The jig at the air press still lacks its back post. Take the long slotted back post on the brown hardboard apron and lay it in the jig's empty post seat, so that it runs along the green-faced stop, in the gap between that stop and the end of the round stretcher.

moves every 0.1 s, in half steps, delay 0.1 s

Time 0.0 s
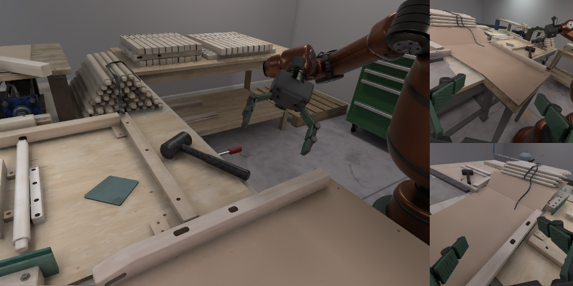C531 R535580389467546418408467519138e605572513 L665585296412533533536503593138e764600346

hold
R500494500 L500494500e509490498
R500484500e500490500 L500482500e524470494
R500466500e498480499 L500466500e536444491
R501450502e496468499 L502450501e540424490
R501436502e491456502 L502436501e538414489
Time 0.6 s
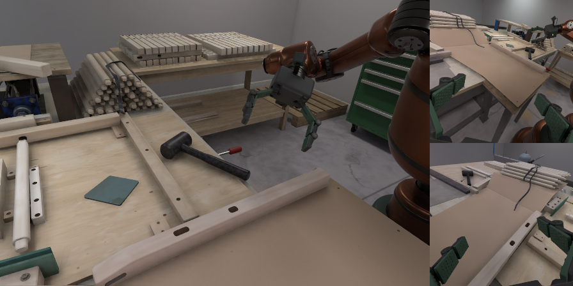C531 R535576389467546417408467519138e605571513 L665582296412533533536503593138e767596345

R499434502e489452503 L502434501e534414490
R500436500e487452503 L499436502e527420493
R501446498e491456502 L500444500e520428495
R501450498e496458501 L500450500e515432498
R500450500e498458499 L500450500e515432498
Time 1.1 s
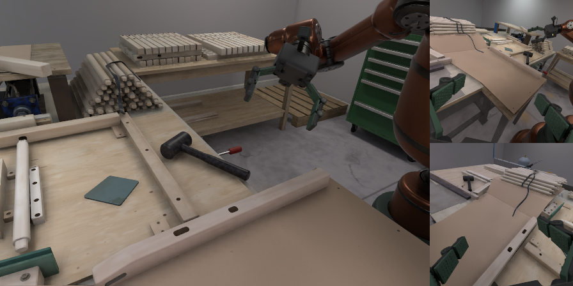C531 R535563390467546417408467519138e602561513 L665568296412533533536503593138e773578343

R500448500e496456499 L500450500e515430498
R500446500e496454501 L500448500e518428496
R500450500e498456499 L500452500e518428496
R500462500e505460497 L501462498e517432498
R500478500e505476495 L502478499e515448498
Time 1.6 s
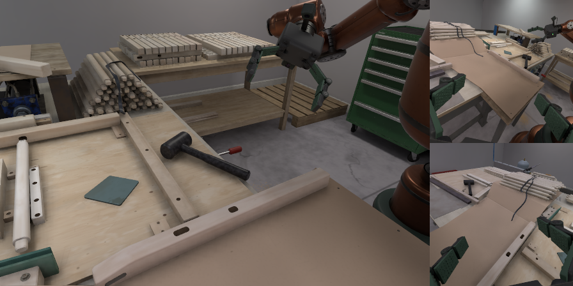C531 R535552390467546417408467519138e601551513 L665557296412533533536503593138e777563342

Le511472499
hold
L500498500
hold
hold
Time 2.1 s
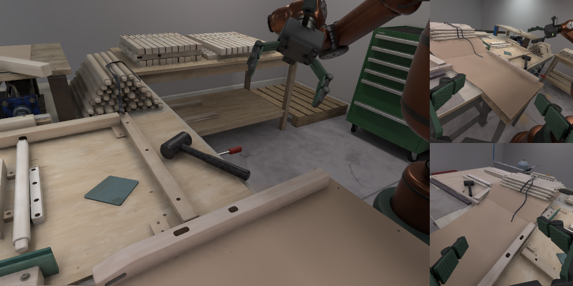C531 R535550389467546418408467519138e602548513 L665556296412533533536502593138e779556342

hold
Re493478513
Re482450528
Re473424540
Re470414544
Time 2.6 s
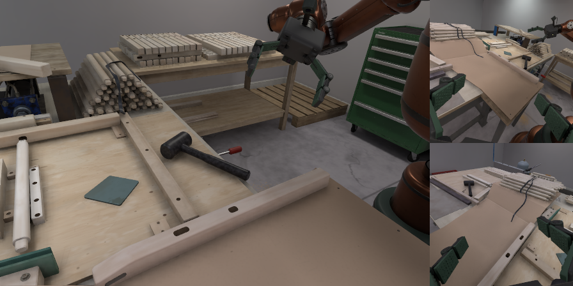C531 R535550389467546418408467519138e601545515 L665555296412533533536503593138e779556342

R500500500498500499460e472418536
R504518499494506500460e511476515
R508538500486512498460e555534496
R512566503478520498460e603580479
R511582505471526499460e625584473
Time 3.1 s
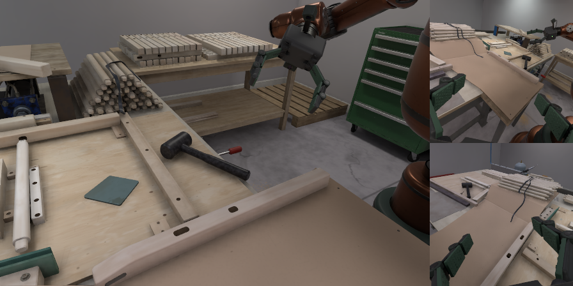C531 R536554389464542417408468524118e600535520 L665555296412533533536503593138e779556342

R508596510469530500462e625570471
R504600516469532500500e603544477
R496600524476532498500e603548463
R490596530482532497500e629574424
R488594530489532495500
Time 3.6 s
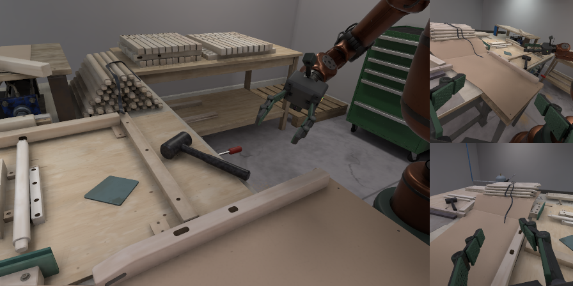C531 R537574392445525420416477550076e624549515 L665555296412533533536503593138e779556341

R493596527492534490500e609564415
R493588521498534485500e532518473
R494570515501528482500e429468550
R496552514505522481500e368438587
R503544513507516479500e358436583
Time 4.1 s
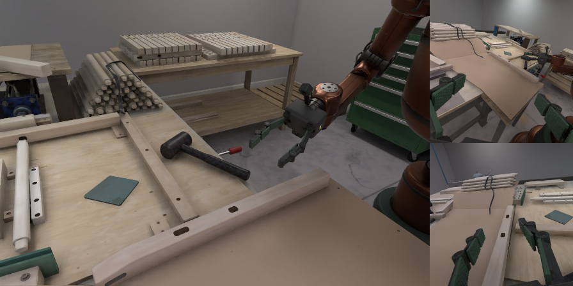C531 R535592397430527433429487569076e641560502 L666555296412533533536503593138e779556342

R506540508510516476500
R510542503514518471500
R514538495517520465500
R516538494520520462500
R517532490520518462500
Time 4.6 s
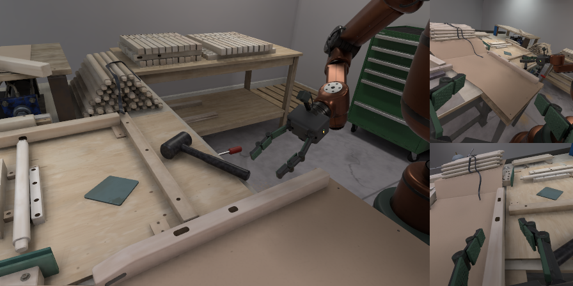C531 R536600398430544444436493576076e613550514 L666555296412533533536503593138e779556341

R520528487520516462500
R522524485520514462500
R523520483520514462500 L500500500
R522516485517510465500
R520512487516508471500
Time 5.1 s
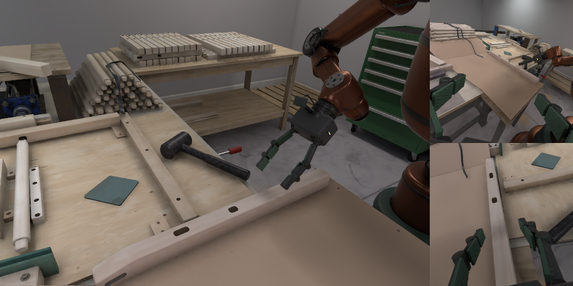C531 R541607395442572462445499583076e593551508 L665555296412533533536503593138e779556341

R515508491511506482500
hold
hold
R500498500501500498500
hold
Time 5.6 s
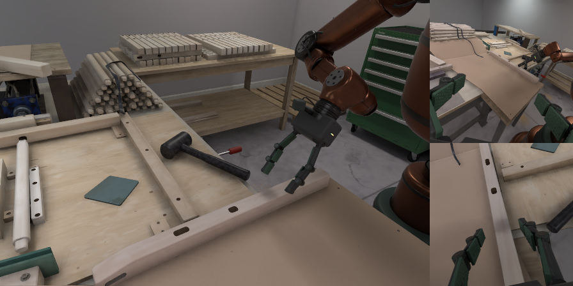C531 R543609393448580468447500585076e585553502 L665555296412533533536503593138e779556341

hold
R491524494e508512492
R482548489
R475572483
R474576483
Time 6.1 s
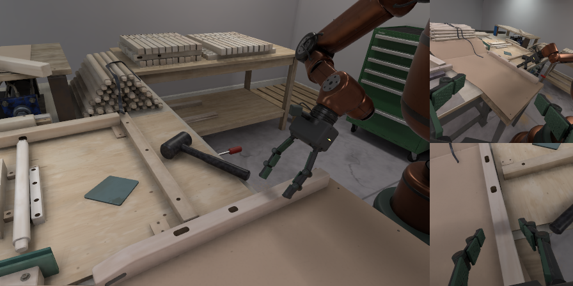C531 R542613392449580468447500585076e585555501 L665555296412533533536503593138e779556341

R477568484
R483552487
R491530494
hold
hold
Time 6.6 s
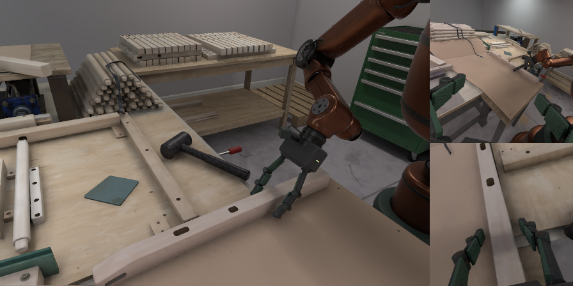C531 R538625389449580468447500585076e585559496 L665555296412533533536503593138e779556342

hold
R500500500500502500460
R500500500500502500460
R500500500500500500460
R500500500500500500460
R500500500500500500460
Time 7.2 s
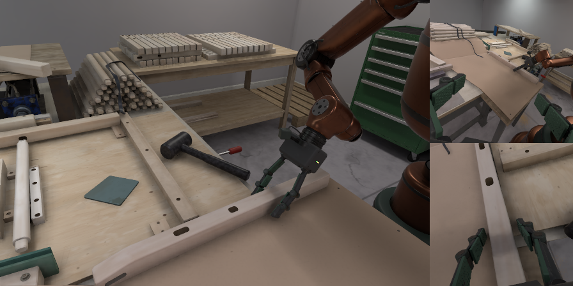C531 R538626389449580469448500585064e585559496 L665555296412533533536503593138e779556342

R500500500500500500460
R500498500500500500460
R500498500500500500460
hold
hold
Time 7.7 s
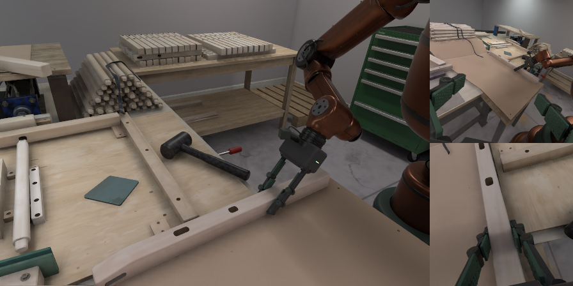C531 R537626389449580469448500585040e585559496 L665555296412533533536503593138e779556342

hold
hold
R500498500497500503500
R500498500490500514500
R500496500482500528500e580520519
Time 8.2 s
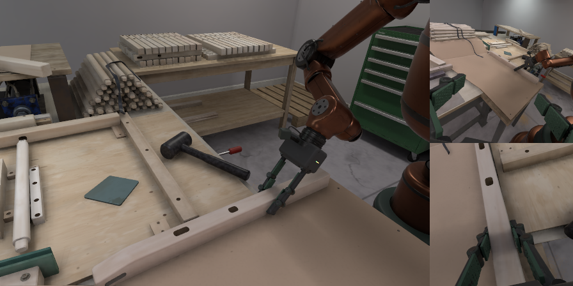C531 R537626389449580469448500585039e585559496 L665555296412533533536503593138e779556342

R501494502475500539500
R504488501475500541500
R506476502478500536500
R506462500485498527500
R504442501489500520500
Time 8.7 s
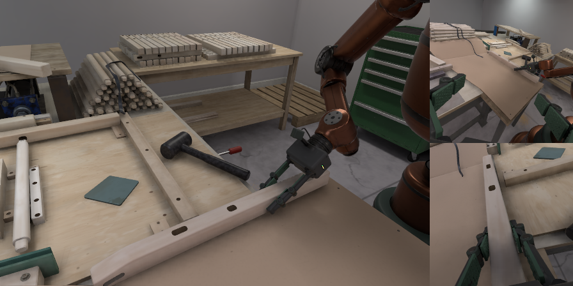C531 R538625389433561459448500585040e604564499 L665555296412533533536503593138e779556341

R498424499492500514500
R478406490493500511500
R455398482
R422408473496502507500
R395426466494504509500
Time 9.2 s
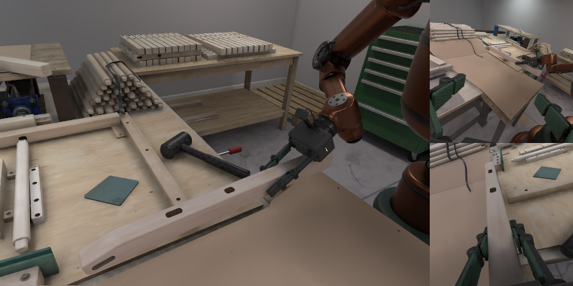C531 R534608388430557457447500585039e602561502 L665555296412533533536503593138e779556342

R377454464493508511500e432514453
R371474462494508509500
R369488462496510509500
R369494464496510507500
R369498462496510507500
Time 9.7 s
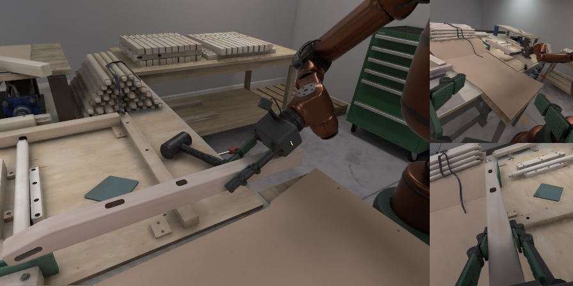C531 R507601380427555460452500588039e582561492 L665555296412533533536503593138e779556342

R367498461496508507500e444514430
R370500458496508509500e447514424
R370500458496506507500e448510422
R373502456
R373504455
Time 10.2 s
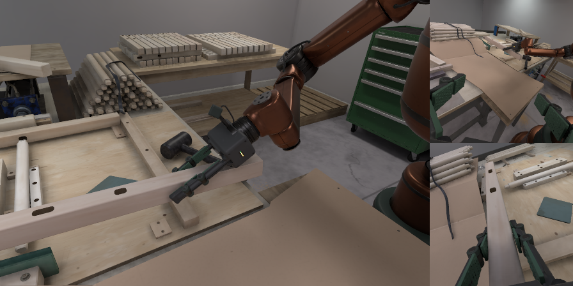C531 R479602370425555464457500590039e566561477 L665555296412533533536503593138e779556341

R374504453496504507500
R374506451
R377508449
R379508450498502506500e463496387
R386506454e470496387
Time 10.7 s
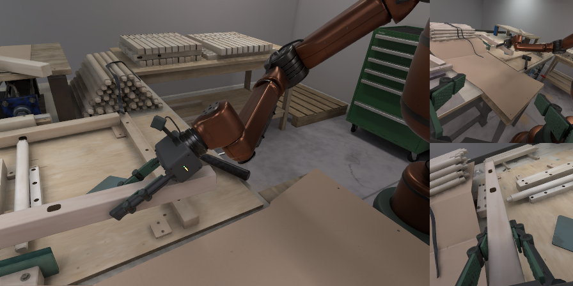C531 R454604361424555464458501591039e552558457 L665555296412533533536503593138e779556341

R400504457
R422502465
R446500476
R471498486
hold
